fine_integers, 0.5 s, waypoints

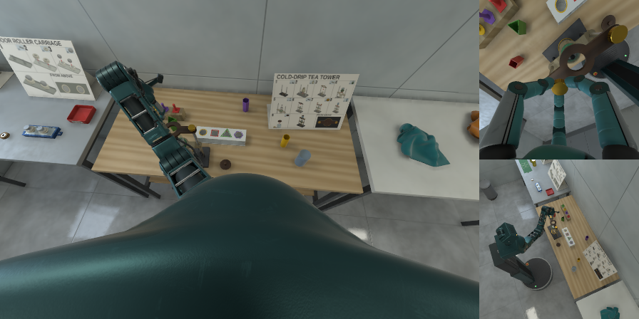R 508 353 337, 0 -1 -100, -92 -38 0, 22, tips 0 -18 152, 17 10 153, -17 10 152. Base. Camera 91 4 882, 43 2 -90, 6 -100 0
50824,35278,33708,26067,-17407,75,2160,0,-1795,15191,1702,983,15254,-1706,985,15241,0,0,0

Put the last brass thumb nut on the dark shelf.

50302,37452,33508,26658,-16614,-11,709,0,-679,14681,-143,86,14261,96,234,14342,2,0,-2
